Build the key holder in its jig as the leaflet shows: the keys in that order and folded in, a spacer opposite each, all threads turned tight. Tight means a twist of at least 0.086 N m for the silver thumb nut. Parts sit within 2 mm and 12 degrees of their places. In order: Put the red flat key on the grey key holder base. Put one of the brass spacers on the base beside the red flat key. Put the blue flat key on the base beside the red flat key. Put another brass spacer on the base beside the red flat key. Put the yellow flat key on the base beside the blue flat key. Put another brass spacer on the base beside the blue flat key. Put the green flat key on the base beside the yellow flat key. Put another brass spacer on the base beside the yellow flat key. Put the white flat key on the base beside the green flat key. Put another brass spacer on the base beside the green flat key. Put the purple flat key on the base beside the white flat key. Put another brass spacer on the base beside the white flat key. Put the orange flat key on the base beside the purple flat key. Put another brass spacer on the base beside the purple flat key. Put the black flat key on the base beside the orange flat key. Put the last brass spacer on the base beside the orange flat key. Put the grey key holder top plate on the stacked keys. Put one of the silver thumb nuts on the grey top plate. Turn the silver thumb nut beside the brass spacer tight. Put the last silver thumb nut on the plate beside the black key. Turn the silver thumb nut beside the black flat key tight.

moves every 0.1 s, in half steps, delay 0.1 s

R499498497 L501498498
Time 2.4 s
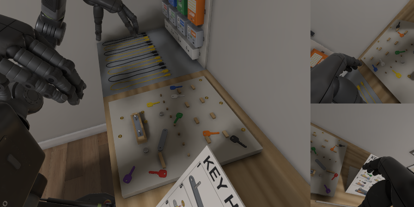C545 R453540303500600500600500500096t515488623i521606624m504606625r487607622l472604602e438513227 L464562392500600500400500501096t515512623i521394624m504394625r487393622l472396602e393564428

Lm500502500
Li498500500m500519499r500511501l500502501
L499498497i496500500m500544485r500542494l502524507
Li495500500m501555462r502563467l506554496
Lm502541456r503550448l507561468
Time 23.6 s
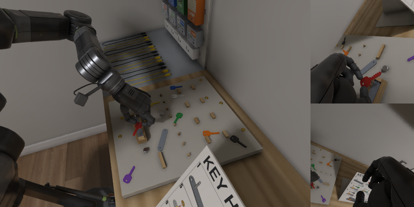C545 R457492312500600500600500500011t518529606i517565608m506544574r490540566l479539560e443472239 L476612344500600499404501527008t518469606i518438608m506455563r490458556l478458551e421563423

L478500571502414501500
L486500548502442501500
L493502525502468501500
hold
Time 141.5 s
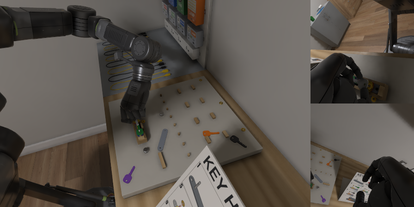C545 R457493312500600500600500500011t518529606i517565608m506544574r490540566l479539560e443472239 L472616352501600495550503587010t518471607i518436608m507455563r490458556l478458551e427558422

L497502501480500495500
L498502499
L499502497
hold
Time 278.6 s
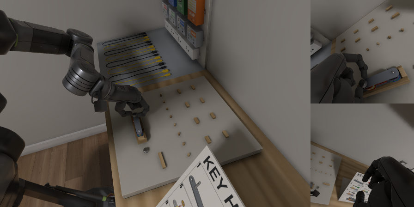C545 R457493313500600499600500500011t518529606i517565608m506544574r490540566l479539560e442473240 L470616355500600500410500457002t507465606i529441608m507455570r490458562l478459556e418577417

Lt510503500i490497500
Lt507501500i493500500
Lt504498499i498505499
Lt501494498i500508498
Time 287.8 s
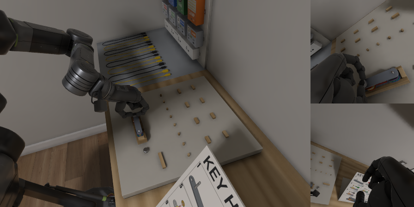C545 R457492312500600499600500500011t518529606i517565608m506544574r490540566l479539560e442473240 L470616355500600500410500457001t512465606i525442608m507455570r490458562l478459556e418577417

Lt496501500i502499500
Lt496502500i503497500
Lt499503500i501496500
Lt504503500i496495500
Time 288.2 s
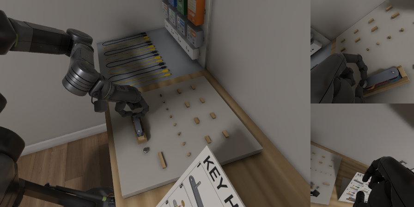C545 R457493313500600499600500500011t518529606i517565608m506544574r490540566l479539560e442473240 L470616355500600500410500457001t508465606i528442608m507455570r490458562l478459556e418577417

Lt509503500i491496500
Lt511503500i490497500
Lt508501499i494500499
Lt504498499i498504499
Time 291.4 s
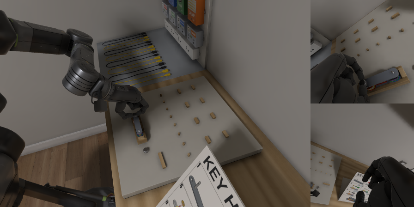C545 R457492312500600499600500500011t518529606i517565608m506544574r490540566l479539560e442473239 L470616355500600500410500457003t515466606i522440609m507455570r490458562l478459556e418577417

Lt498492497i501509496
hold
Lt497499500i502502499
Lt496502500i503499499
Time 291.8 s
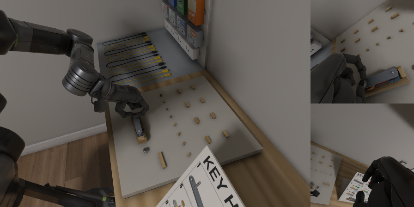C545 R457492312500600499600500500011t518529606i517565608m506544574r490540566l479539560e442473240 L470616355500600500410500457000t511464606i526443608m507455570r490458562l478459556e418577417

Lt496502500i503497500
Lt500503500i501496500
Lt505503500i495495500
Lt510503500i491496500
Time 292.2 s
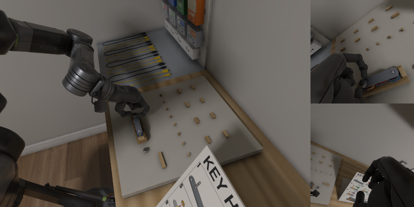C545 R457492313500600499600500500011t518529606i517565608m506544574r490540566l479539560e442473240 L470616355500600500410500457003t508466606i529440608m507455570r490458562l478459556e418577417

Lt510503500i490497500
Lt507500500i494501500
Lt503497499i498505499
Lt501493498i501509498
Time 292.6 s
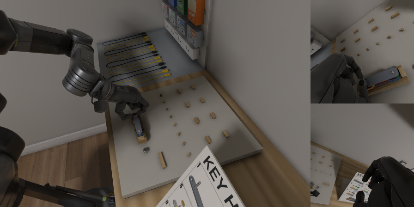C545 R457492312500600499600500500011t518529606i517565608m506544574r490540566l479539560e442473239 L470616355500600500410500457007t519468606i518437608m507455570r490458562l478459556e418577417

Lt499493498i501508497
hold
Lt498494498i502507497
Lt497494498
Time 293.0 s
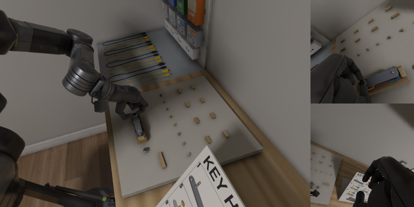C545 R457492312500600499600500500011t518529606i517565608m506544574r490540566l479539560e442473239 L470616355500600500410500457003t519466606i518440608m507455570r490458562l478459556e418577417

Lt497493497i503507497
Lt497493497i503508497
Lt497492497i503508497
Lt498492498
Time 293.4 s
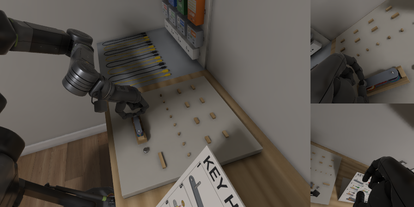C545 R457493312500600499600500500011t518529606i517565608m506544574r490540566l479539560e442473240 L470616355500600500410500457002t514465606i523441608m507455570r490458562l478459556e418577417

Li500508497
Lt497498500i502502499
Lt496500500i503500499
Lt495502499i503497499
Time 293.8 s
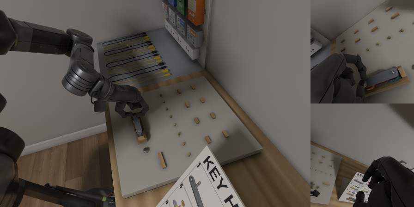C545 R457492312500600499600500500011t518529606i517565608m506544574r490540566l479539560e442473240 L470616355500600500410500457000t511464606i526443608m507455570r490458562l478459556e418577417

Lt498503500
Lt503503500i497496500
Lt509503500i493496500
Lt511503500i490496500
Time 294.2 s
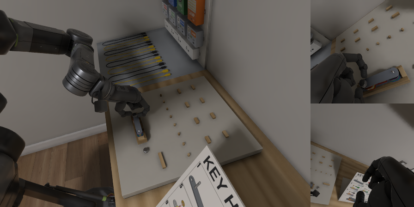C545 R457492313500600499600500500011t518529606i517565608m506544574r490540566l479539560e442473239 L470616355500600500410500457004t509467606i527439607m507455570r490458562l478459556e418577417

Lt508501500i492499500
Lt504498499i496503499
Lt501495499i499508499
Lt500493498i501509498
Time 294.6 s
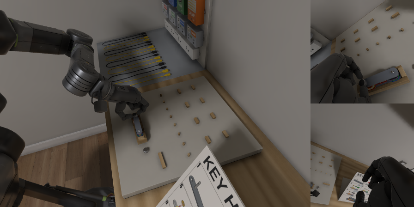C545 R457492312500600499600500500011t518529606i517565608m506544574r490540566l479539560e442473239 L470616355500600500410500457006t519468606i518437607m507455570r490458562l478459556e418577417

Lt499494498
Li502506498
Lt498494498i502507497
Lt497494498i503507497
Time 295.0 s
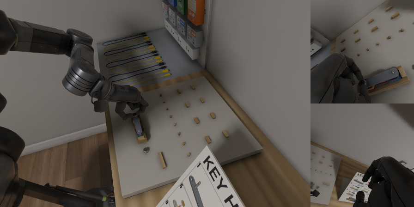C545 R457492312500600499600500500011t518529606i517565608m506544574r490540566l479539560e442473239 L470616355500600500410500457003t518466606i519440608m507455570r490458562l478459556e418577417

Lt497493497i503507497
Lt497493497i503508497
Lt497492498
Lt497492498i500508497
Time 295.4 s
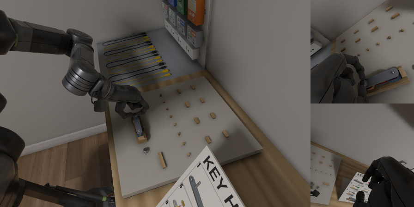C545 R457492312500600499600500500011t518529606i517565608m506544574r490540566l479539560e442473239 L470616355500600500410500457001t513465606i525442608m507455570r490458562l478459556e418577417

Li499508497
Lt497499499i502501499
Lt496502499i503498499
hold
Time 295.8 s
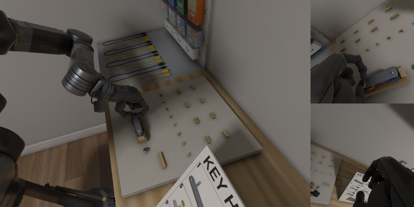C545 R457493312500600499600500500011t518529606i517565608m506544574r490540566l479539560e442473240 L470616355500600500410500457000t509464606i527443608m507455570r490458562l478459556e418577417

Lt501503500i500496500
Lt507504500i495495500
Lt511504500i491495500
Lt510503500i491497500
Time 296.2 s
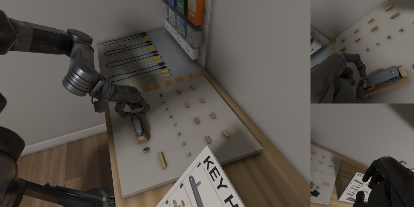C545 R457492313500600499600500500011t518529606i517565608m506544574r490540566l479539560e442473240 L470616355500600500410500457006t512467606i525438608m507455570r490458562l478459556e418577417

Lt506499500i495502500
Lt502495499i499506499
Lt500492498i501509498
Lt499493499i501508498
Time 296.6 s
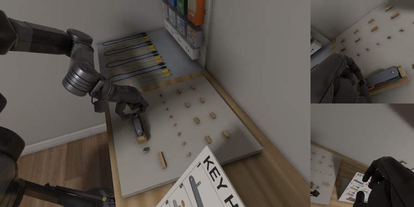C545 R457492312500600499600500500011t518529606i517565608m506544574r490540566l479539560e442473239 L470616355500600500410500457004t519466605i519440607m507455570r490458562l478459556e418577417

Lt498494499
hold
Lt497494497i502507496
Lt496494497i503508496
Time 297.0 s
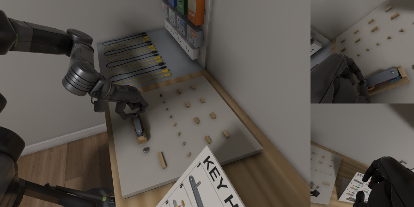C545 R457492312500600499600500500011t518529606i517565608m506544574r490540566l479539560e442473239 L470616355500600500410500457003t518466607i519440609m507455570r490458562l478459556e418577417

Lt496493497i504508496
Lt497492497
Lt497492497i501508497
Lt499492498i500508497
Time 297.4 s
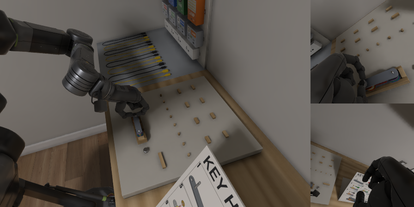C545 R457493312500600499600500500011t518529606i517565608m506544574r490540566l479539560e442473240 L470616355500600500410500457001t513465606i524442608m507455570r490458562l478459556e418577417

Lt497498500i502502500
Lt496501500i503499500
Lt496502500i503497500
Lt499503500i501496500
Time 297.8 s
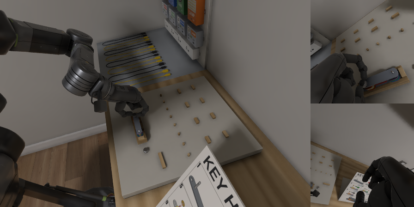C545 R457492313500600499600500500011t518529606i517565608m506544574r490540566l479539560e442473240 L470616355500600500410500457000t508464606i528443608m507455570r490458562l478459556e418577417

Lt504503500i496495500
Lt509503500i491496500
Lt511503500i490497500
Lt508501499i494500499
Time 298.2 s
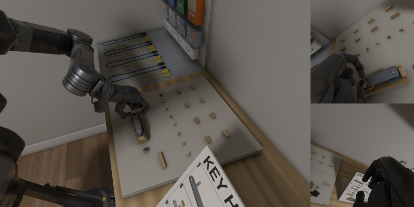C545 R457492312500600499600500500011t518529606i517565608m506544574r490540566l479539560e442473239 L470616355500600500410500457007t516468606i521437608m507455570r490458562l478459556e418577417

Lt504497499i498504499
Lt500494498i500508498
Lt500493498i501509498
Lt498494499
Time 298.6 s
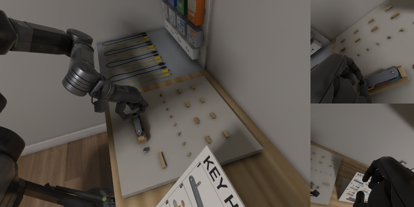C545 R457492312500600499600500500011t518529606i517565608m506544574r490540566l479539560e442473239 L470616355500600500410500457004t519467606i518440608m507455570r490458562l478459556e418577417

Lt498494498
Lt497493497i502507497
Lt497493497i503507497
Lt497493497i503507497
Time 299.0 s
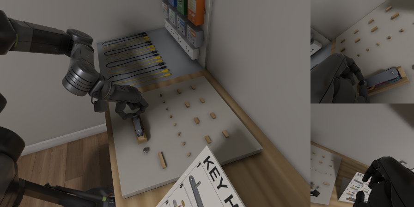C545 R457493312500600499600500500011t518529606i517565608m506544574r490540566l479539560e442473240 L471616354500600500410500457003t517466606i519441608m507455570r490458562l478459556e418577417

Lt497492497i503508497
Li502508497
Lt498492498
Li499508497
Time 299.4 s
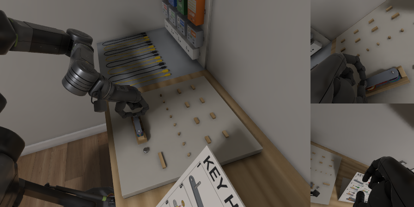C545 R457492313500600499600500500011t518529606i517565608m506544574r490540566l479539560e442473240 L470616355500600500410500457001t513465606i525442608m507455570r490458562l478459556e418577417

Lt496499500i502500499
Lt495502499i503498499
L500502500i503497499
Lt502503500i499495500
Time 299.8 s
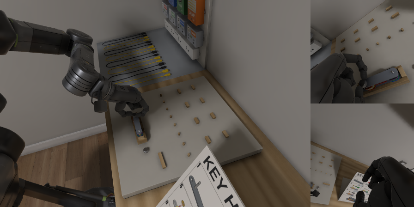C545 R457493313500600499600500500011t518529606i517565608m506544574r490540566l479539560e442473240 L470616355500600500410500457002t507465606i529441607m507455570r490458562l478459556e418577417

Lt508503500i494495500
Lt511503500i490496500
Lt509502500i492499500
Lt505499500i496503500
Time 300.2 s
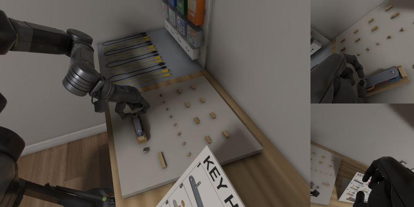C545 R457492312500600499600500500011t518529606i517565608m506544574r490540566l479539560e442473239 L470616355500600500410500457007t517469606i520436608m507455570r490458562l478459556e418577417

Lt502495499i499507499
Lt500492498i500509498
Lt499494498i501507498
Lt498494498
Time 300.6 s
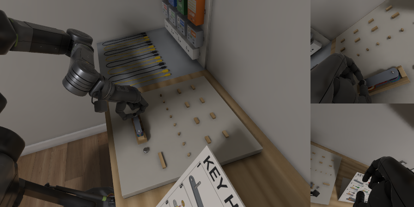C545 R457492312500600499600500500011t518529606i517565608m506544574r490540566l479539560e442473239 L470616355500600500410500457003t519466606i518441608m507455570r490458562l478459556e418577417

hold
Lt497494498i503507497
Lt496493498
Lt496493497i503508496
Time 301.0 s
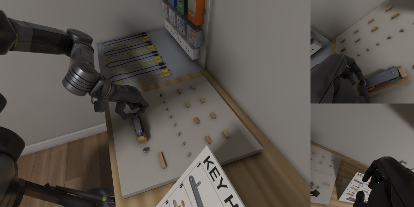C545 R457492313500600499600500500011t518529606i517565608m506544574r490540566l479539560e442473240 L470616355500600500410500457002t517466606i520441608m507455570r490458562l478459556e418577417

Lt496492497
Li501508496
Li500508497
Lt499494498i500507497
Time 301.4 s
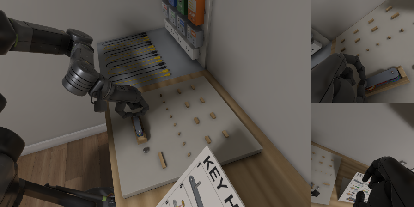C545 R457492312500600499600500500011t518529606i517565608m506544574r490540566l479539560e442473240 L470616355500600500410500457001t512465606i525442608m507455570r490458562l478459556e418577417

Lt497497499i501502498
Lt495501499i503498499
Lt495502500i503497500
Lt500503500i500495501
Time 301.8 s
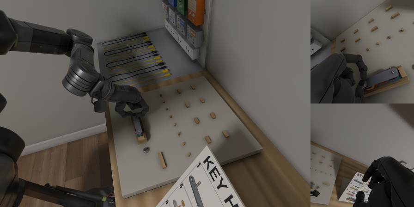C545 R457493312500600499600500500011t518529606i517565608m506544574r490540566l479539560e442473240 L470616355500600500410500457000t508464606i528443607m507455570r490458562l478459556e418577417

Lt505503500i495495500
Lt509503500i491496500
Lt509502500i492497500
Lt499500500i500500501m500500501
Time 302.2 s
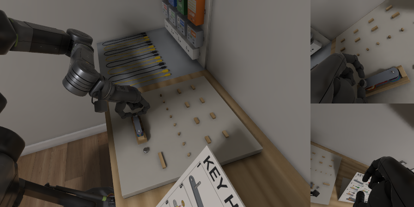C545 R457492312500600499600500500011t518529606i517565608m506544574r490540566l479539560e442473239 L470616355500600500410500457007t516468606i521437608m507455570r490458562l478459556e418577417

Lt501502500i498499500m500501504r500500502l501501502
Li497499500m499501505l501501503
L499498497500496500500t503503500l501501503
L499498497500468500500i498499500m500500501r500501501
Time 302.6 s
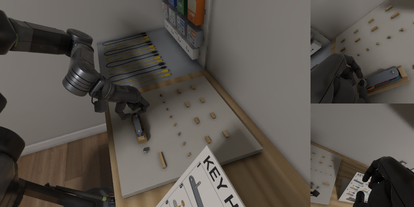C545 R457492312500600499600500500011t518529606i517565608m506544574r490540566l479539560e442473239 L470616355500600500410500457009t516470606i519436608m506456574r490458564l479460558e418577417

L499496496500442500500r500501501e547518455
L500496494500440500500e582466471
L501496496502454501500r500501501e596416493
L501498503502464501500e585406498
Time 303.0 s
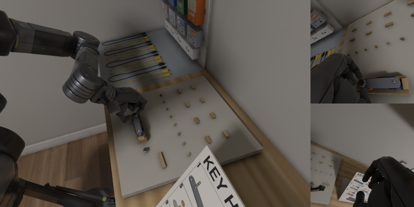C545 R457492312500600499600500500011t518529606i517565608m506544574r490540566l479539560e442473239 L470616354500600499430500429010t517471606i517435608m506456574r490460565l479461559e430573411

L499498502502466501500e569422490
L497498501500468500500e556436484
L497496497500458500500e558438474
L497498497499438502500e562436462
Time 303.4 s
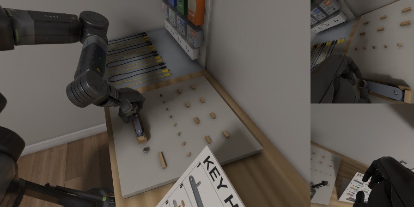C545 R457493313500600499600500500011t518529606i517565608m506544574r490540566l479539560e442473240 L470616355500600500449500414010t517471606i517435608m506456574r490460566l479461560e443559408

L499496496500438500500e554446461
L501498498500462500500e531464477
L499502497
L496500499499498502500
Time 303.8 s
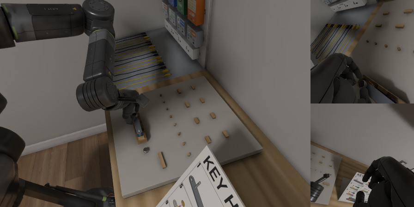C545 R457493312500600500600500500011t518529606i517565608m506544574r490540566l479539560e442473240 L470616354500600500474500403010t517471606i517435608m506456574r490460566l479461560e449552404

hold
hold
hold
Lt500498501i500503500
Lt500496501i500505500
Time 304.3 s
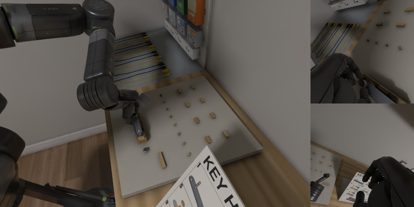C545 R457493313500600499600500500011t518529606i517565608m506544574r490540566l479539560e442473240 L470617355500600500475500403010t517471606i517435608m506456574r490460566l479461560e450552403

Lt500496500i501505500
Lt500497500i501505500
Lt500501500i501505500
Li500501499
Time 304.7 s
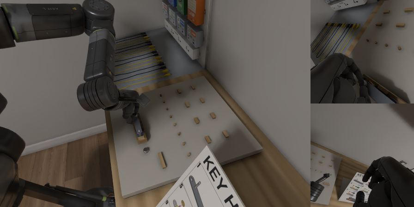C545 R457493312500600499600500500011t518529606i517565608m506544574r490540566l479539560e442473240 L470617354500600500475500403004t517468607i518440608m506456574r490460566l479461560e450552403

Lt501496497i501505496m500500499r500500499l500500499
Lt502489494i502510493m500500497r500500497l500500497
L499498497t502485492i503513492
Li502513493m500500497r500500497l501500497
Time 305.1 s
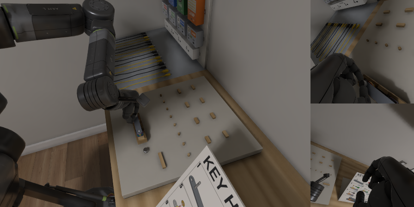C545 R457493313500600499600500500011t518529606i517565608m506544574r490540566l479539560e442473240 L470617355500600500475499403003t518467606i519442607m507456573r490460565l479461558e450552403

Lt501485492i503515492m500500497r500500497l501499498
Lm500500497r500500497l501499498
Lm500500497r500500497l500500498
Lm500500497r500500497l500500498
